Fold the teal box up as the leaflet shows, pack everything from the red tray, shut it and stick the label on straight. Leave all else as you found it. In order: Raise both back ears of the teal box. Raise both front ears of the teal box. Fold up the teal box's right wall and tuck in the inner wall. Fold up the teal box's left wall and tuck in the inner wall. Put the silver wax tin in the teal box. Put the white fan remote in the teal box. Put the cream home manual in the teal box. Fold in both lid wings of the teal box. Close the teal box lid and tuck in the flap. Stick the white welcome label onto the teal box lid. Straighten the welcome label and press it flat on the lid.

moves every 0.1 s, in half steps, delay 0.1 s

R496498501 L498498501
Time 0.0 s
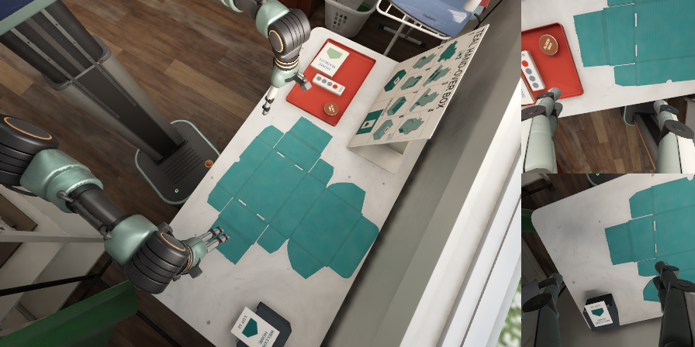C574 R457661247500600500574500567126t500425646i512574647m488574647e391597292 L512669362500600500426500433126t500575645i512426647m488426647e460615423

B503503502
B510511507
L498498501 B520521513
B529532519
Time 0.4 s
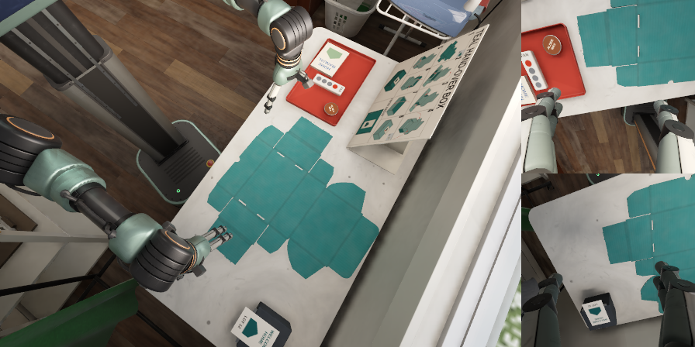C574 R461661248500600500573500568126t500425646i512574647m488574647e394597293 L514668364500600500427500432126t500575645i512426647m488426647e462615424

B536540524
B540545526
B542546528
B541546528
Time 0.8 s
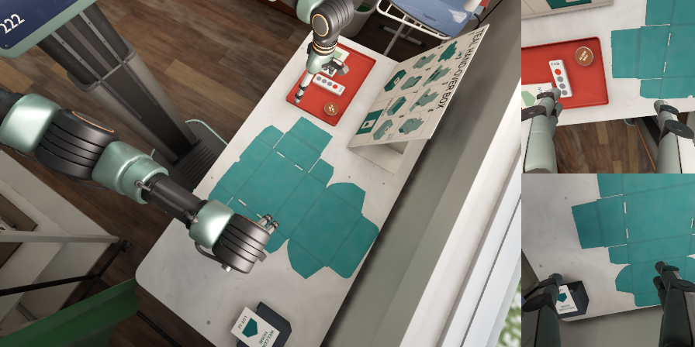C574 R494662255500600500569500573126t500425646i512574647m488574647e420597294 L539669374499600500432500427126t500575645i512426647m488426647e479615430

B537541525
B530534520
B523525516
B514515510
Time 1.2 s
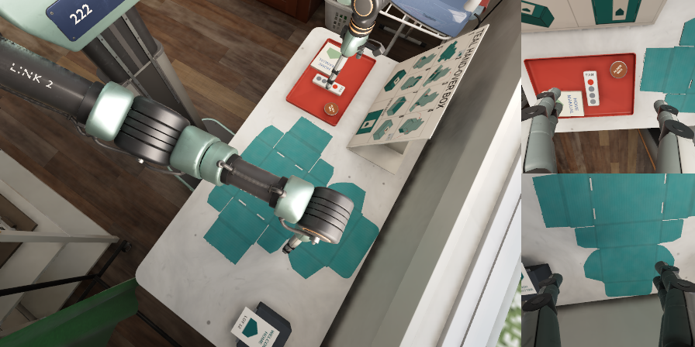C574 R524662265499600500563500577126t500425646i512574647m488574647e449598299 L561670387499600500437500423126t500575645i512426647m488426647e499615439

hold
hold
hold
hold
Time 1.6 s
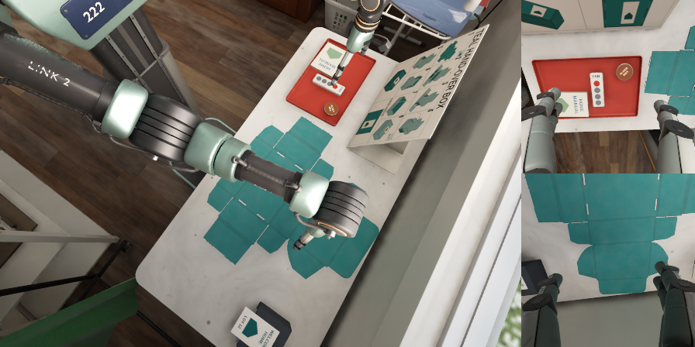C574 R527661267500600500563500578126t500425646i512574647m488574647e455598301 L563669389500600500438500422126t500575645i512426647m488426647e502615441

hold
hold
hold
hold
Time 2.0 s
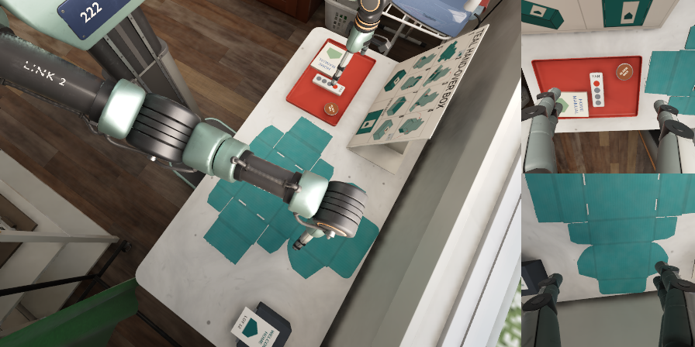C574 R528661267500600500563500578126t500425646i512574647m488574647e456597300 L564669389499600500438500422126t500575645i512426647m488426647e503615441

hold
hold
hold
hold
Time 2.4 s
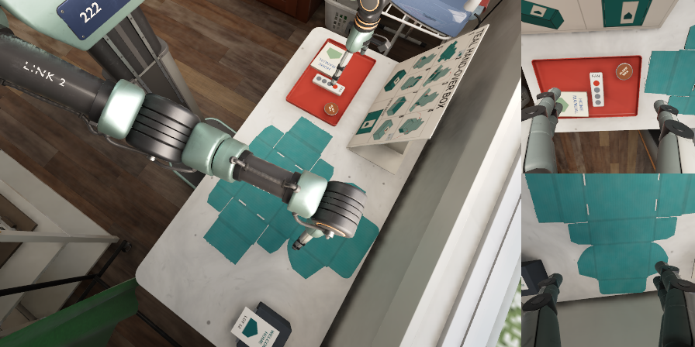C574 R527661267500600500563500578126t500425646i512574647m488574647e455597300 L563669389500600500438500422126t500575645i512426647m488426647e503615441

hold
hold
hold
hold
hold
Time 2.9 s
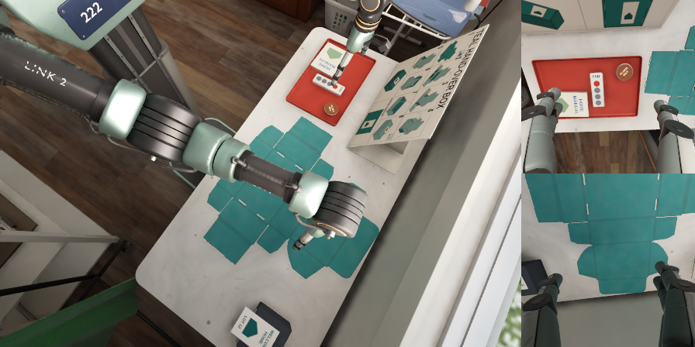C574 R528661267500600500563500578126t500425646i512574647m488574647e456597300 L563669389500600500438500422126t500575645i512426647m488426647e503615441

hold
hold
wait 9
R491502496503502497500t500502500i500498500m500498500 L496502480494530501500t500497500i500503500m500503500
R484506491507502496500t500511500i500489500m500489500 L495504458489562505500t500489500i500511500m500511500
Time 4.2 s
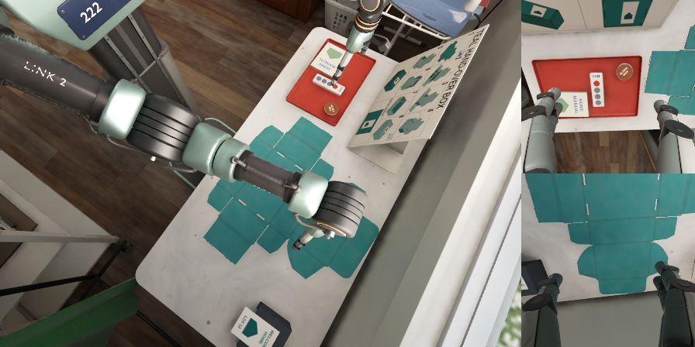C574 R528661267500600500563500578126t500425646i512574647m488574647e456597300 L563669389500600500438500422126t500575645i512426647m488426647e503615441

R474510485511504495500t500512500i500488500m500488500 L493506438485586505500t500488500i500512500m500512500
R471512482513504493500t500510499i500489499m500489499 L491504430480596502500t500490500i500511500m500511500
R467514479515504493500t500507499i500490499m500490499 L490504426478600501500t500493500i500511500m500511500
R464512477516506490500t500506500i500489500m500489500 L488500427475600497500t500494500i500511500m500511500
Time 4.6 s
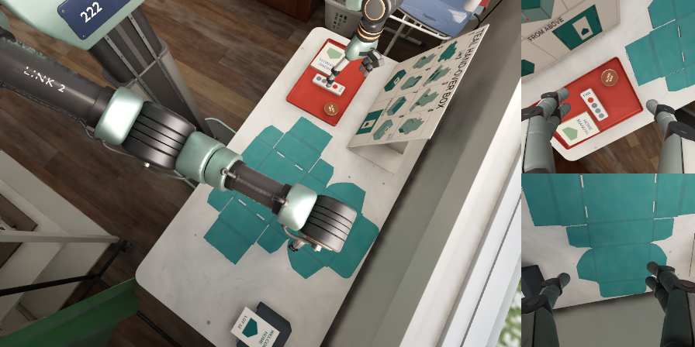C574 R524664264503600507564492576107t500437646i512561647m488561647e452601298 L562671378494599491406491467107t500563646i512439647m488439647e503618432

R458510476518506490500t500506500i500488500m500488500 L485498423472602494500t500495500i500511500m500511500
R453510473520504487500t500506500i500488497m500488497 L485496421472602492500t500494500i500511499m500511499
R451506472519504486500t500508500i500488493m500488493 L484492419471600488500t500493500i500511494m500511494
R451504472519502484500t500508500i500494496m500494496 L482490418468600486500t500492499i500509493m500509493
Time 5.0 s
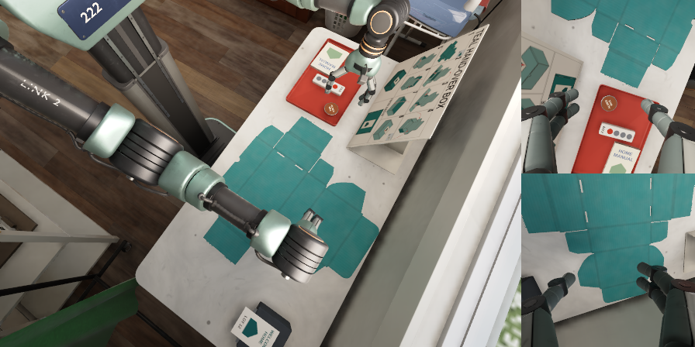C574 R517666260511598519566478572085t500445646i512546646m488546646e444607293 L560671361486597479408495539086t500556646i512452647m488452647e504621420

R449498474517500484500t500509499i500496495m500496495 L480488418466598483500t500491498i500505493m500505493
R450494476515500484500t500509495 L480484418463596481500t500491495i500502496m500502496
R451490480513500485500t500507495i500500499m500500499 L478480419463596480500t500491492
R453488484511498485500t500505501i500495498m500495498 L476478419462596476500t500495502i500505499m500505499
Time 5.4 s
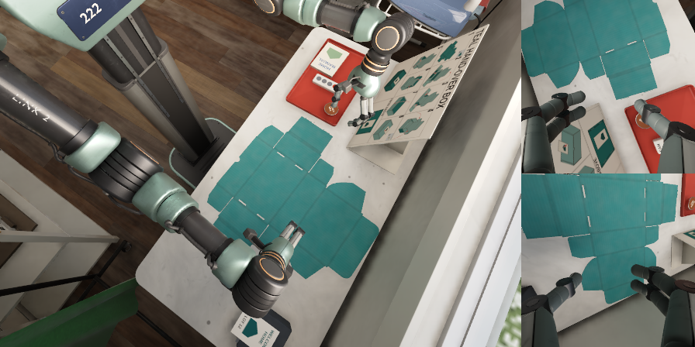C574 R507666254522593531563462568065t500456644i512538639m488538639e432612287 L556669344478593469456519588065t500544644i512462639m488462639e504621408

R459488489510496488500t500499500i500500499m500500499 L475478424462588476500t500501501i500500499m500500499
R463488490510496488500t500503497i500499500m500499500 L476478429462580478500t500498498i500501500m500501500
R468488495508496490500t500510496i500495499m500495499 L481480441469568478500t500491496i500504499m500504499
R474486495505496493500t500501497i500501500m500501500 L484482454474552483500t500499496i500498500m500498500
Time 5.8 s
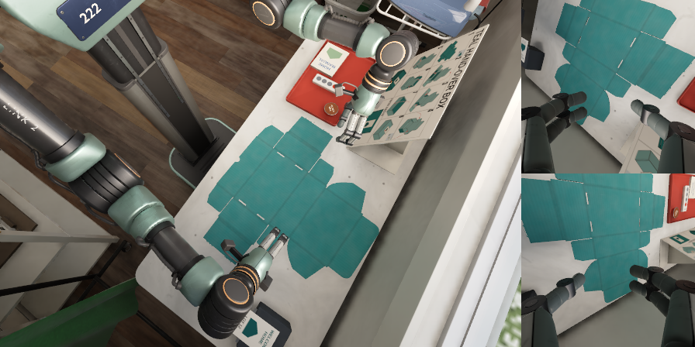C574 R498664251530587538558451566060t500460642i512537638m488537638e421615283 L551664327470587461521546586059t500540642i512464638m488464638e504619397

R479488498503498495500t500498497 L487486470481536488500
R484492500503498495500 L493492485488520492500i500497501m500497501
R488494501503498495500 L494494491493514495500t500501499
R490494500 L494494491495512497500
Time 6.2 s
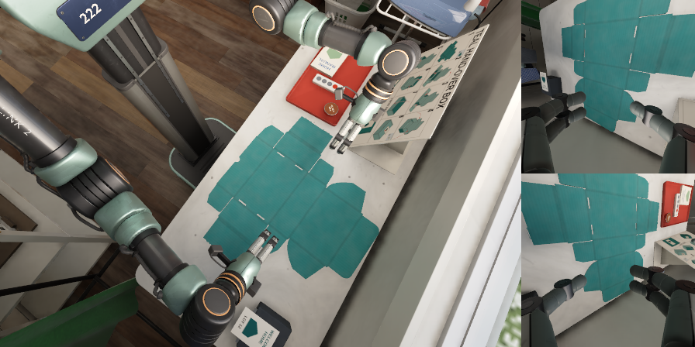C574 R494662250533585541554447565058t500462637i512537638m488537638e416616281 L549662319467584458548554569059t500538638i512463638m488463638e504618392

L495494495497506497500
L498496500498502498500
hold
hold
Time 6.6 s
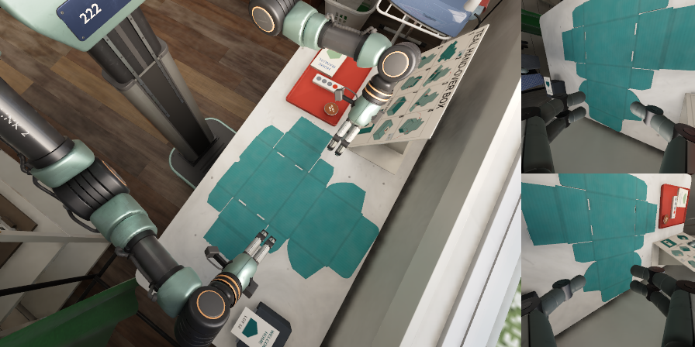C574 R493662250534584542553446565059t500461637i512537638m488537638e415616280 L548661318466584458553554565059t500538637i512462638m488462638e504618391

hold
hold
R498496502
R497496503
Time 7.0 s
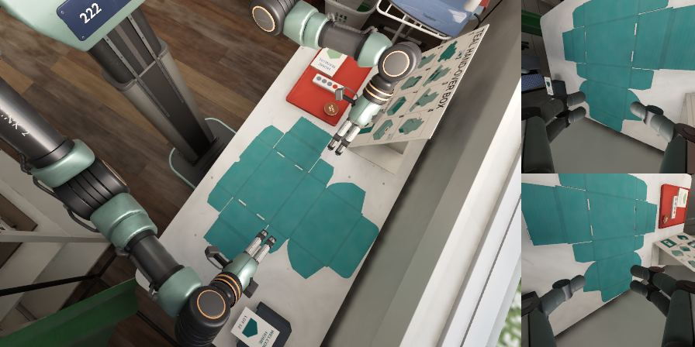C574 R493662250534584542553446565059t500461637i512537638m488537638e415616280 L548661318466584458553555565059t500538637i512462638m488462638e504618391

L497496503
hold
L498498502
hold
R498500502 L500502502
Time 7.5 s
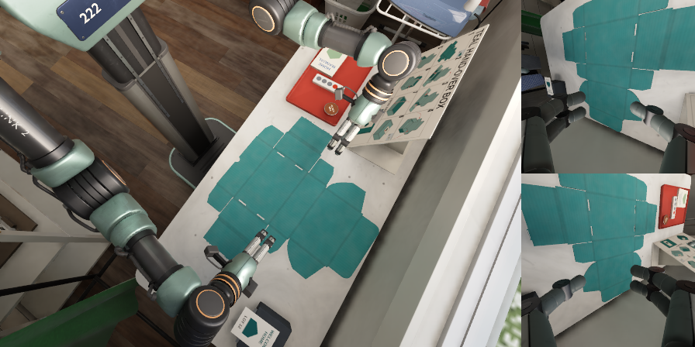C574 R493661250534584542553446565059t500461637i512537638m488537638e415617280 L548661318466584458553555565059t500538637i512462638m488462638e504618391

R498508502e503510497 L498510502e502510498
R498522502e503524497 L498522502e502524498
R498534502e503536497 L498534500e501536496
R500546500e504540499 L498544500e501540496
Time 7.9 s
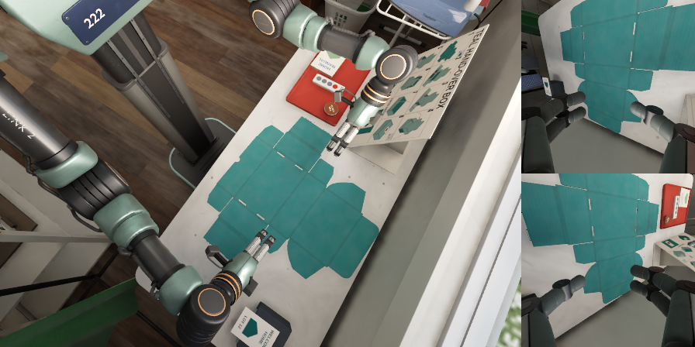C574 R493665250534584542553446565059t500461637i512537638m488537638e415619280 L548665318466584458553555565059t500538637i512462638m488462638e504620391

R500552500e504542499 L498552500e501542496
R498548502e504540499 L498548502e502540498
R498540502e502540500 L498540502e502540498
R498538502e502540498 L498538502e502540498
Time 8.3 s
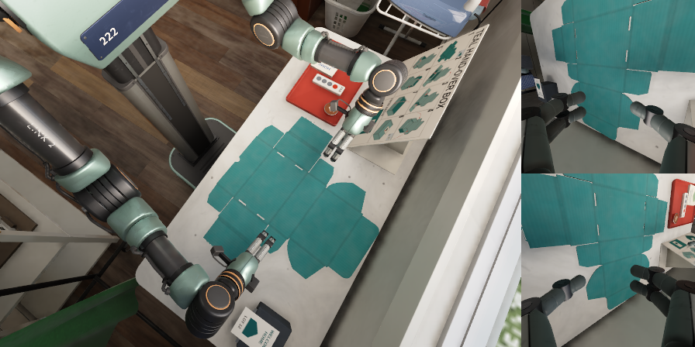C574 R493676250534584542553446565059t500461637i512537638m488537638e415628281 L548675318466584458553555565059t500538637i512462638m488462638e504629391

R498536500e503540497 L498538502e502540498
R498540500e503540497 L498540502e502540498
R498540502e503540497 L498540500e502540498
R498540502e502540500 L498540500e501540496
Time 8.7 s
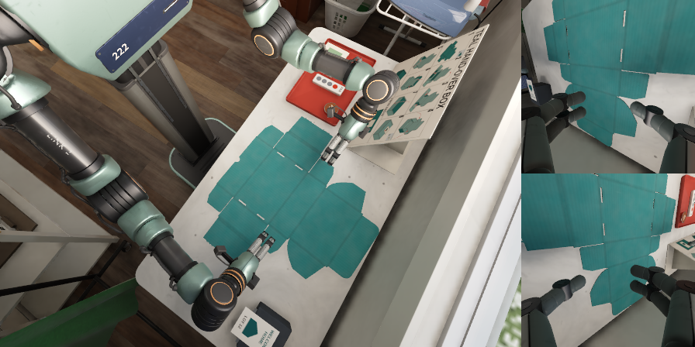C574 R493684250534584542553446565059t500461637i512537638m488537638e415637280 L548684318466584458553555565059t500538637i512462638m488462638e504638391

R498538502e502540498 L498538500e503538497
R498538502e503540497 L498538502e503540497
R498536500e503540497 L498536502e503540497
R498540500e503540497 L500538502e503540497
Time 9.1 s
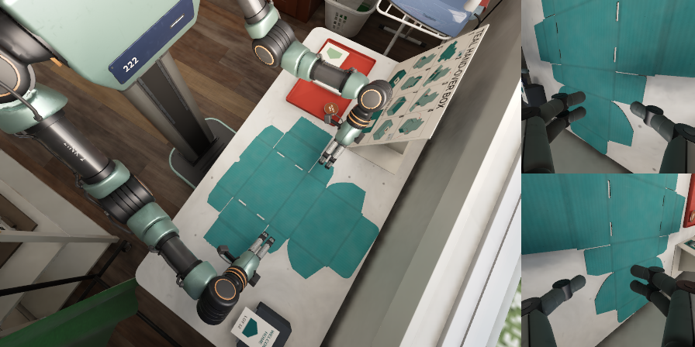C574 R493693251534584542553446565059t500461637i512537638m488537638e415646281 L548693318466584458553555565059t500538637i512462638m488462638e504647391

R498540500e502540498 L500540502e503540497
R498534502e502540498 L498534500e502540498
R498522502e502536498 L498522500e502536498
R498510502 L498510502
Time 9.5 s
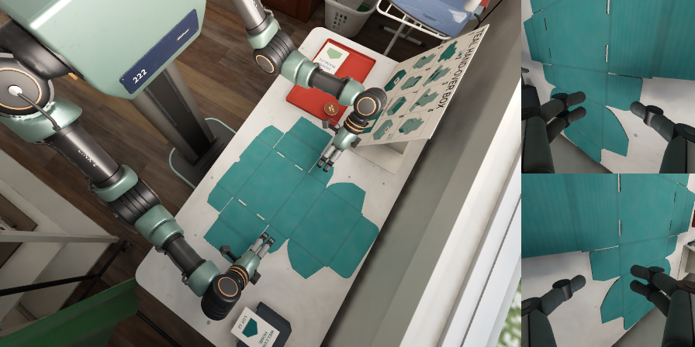C574 R493701250534584542553446565059t500461637i512537638m488537638e415654280 L548701318466584458553555565059t500538637i512462638m488462638e504656391

hold
hold
hold
L498500500
R500502502 L496502501
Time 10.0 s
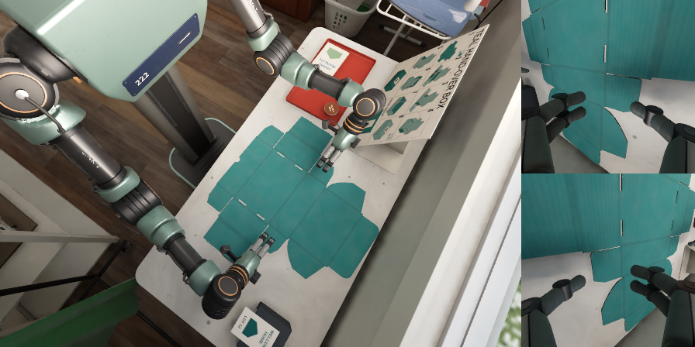C574 R493702250534584542553446565059t500461637i512537638m488537638e415657280 L548701318466584458553555565059t500538637i512462638m488462638e504658391

R501518516500498498500 L492518512500498500500
R505536532 L489538523
R505540534500498500500 L488544519500498500500
R508534527 L488536509
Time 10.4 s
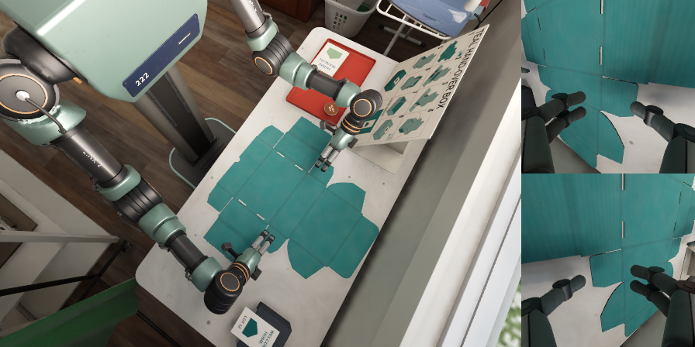C574 R493706253534584542552445566059t500461637i512537638m488537638e415658283 L547706320466584457552555565059t500538637i512462638m488462638e503660393

R508522519 L487520497
R510508516 L487506488
R506494511503500497500 L490494490
R501484506505500497500t500499501 L493486495497500503500t500502501
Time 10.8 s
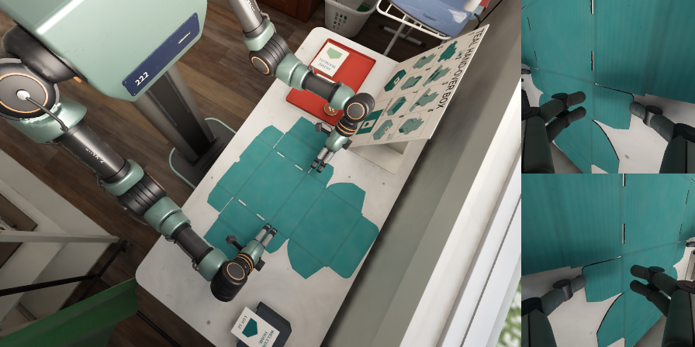C574 R495710258534584542552446566059t500462636i512537638m488537638e416659286 L545710321467584457552554566058t500538636i512462638m488462638e501661394

R501478504505500497500 L495478497495500505500
R501470506507500494500 L497472497493500506500
R504458509510500492500t500504500 L492458493490500508500t500497500
R510444516516500488500 L487444487484500512500
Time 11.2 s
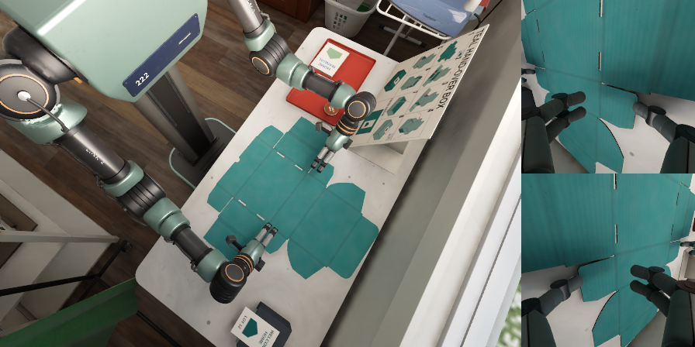C574 R496707258536582545551442564063t500458638i512537638m488537638e415659285 L544707320465582455551557565063t500542638i512462638m488462638e501661394

R520438526519500484500t500506499 L478438476481500514500t500494499
R529442537521498483500t500508499 L471442463479500517500t500491498
R537456549522498481500t500509499 L461456451478500519500t500490499
R543474556525500482500 L455476442476500520500t500493500
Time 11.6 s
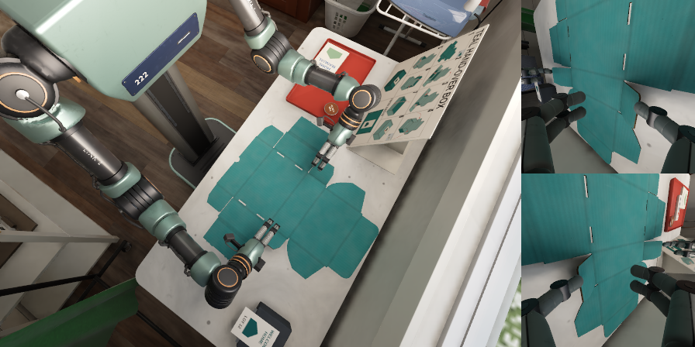C574 R499695262543573553545432558060t500460637i512537638m488537638e415659284 L541695316459574447546567558062t500541636i512462638m488462638e502660395

R543496558521500485500t500501501 L452498441479500517500
R543514556516500488500t500498501 L455514444484500512500t500502502
R538532551514500489500t500496502 L459532452486500511500t500505502
R533544546512500489500t500494502 L464546459486500511500t500507502
